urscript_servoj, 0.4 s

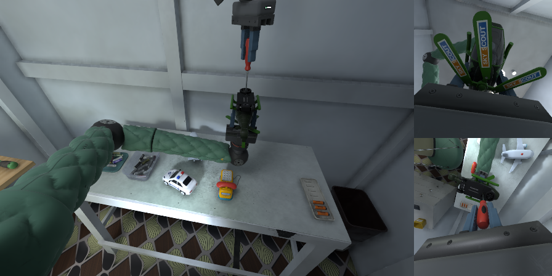R joints 141 24 -119 103 132 -82 119, 671 -17 562, -1 -6 -100, 83 56 -4, 22. L joints 73 26 -99 106 -110 -102 96, 651 -29 396, 0 1 100, -1 100 -1, 57. Torso joints 664. Base. Head 9 39. Camera 148 14 684, 76 13 -64, 16 -99 0
servoj([2.4571, 0.4140, -2.0756, 1.7969, 2.3082, -1.4331, 2.0693]) # right
rq_move(205) # right
servoj([1.2685, 0.4568, -1.7360, 1.8445, -1.9275, -1.7825, 1.6834]) # left
rq_move(123) # left
set_torso([0.664])
set_base([0.000, 0.000, 0.0000])
set_head([0.1645, 0.6808])

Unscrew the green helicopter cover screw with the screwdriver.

servoj([2.3297, 0.4702, -1.9163, 1.8060, 2.2009, -1.5307, 1.2858]) # right
rq_move(254) # right
servoj([1.2707, 0.4570, -1.7345, 1.8460, -1.9279, -1.7810, 1.6832]) # left
rq_move(146) # left
set_base([0.000, 0.000, -0.0003])
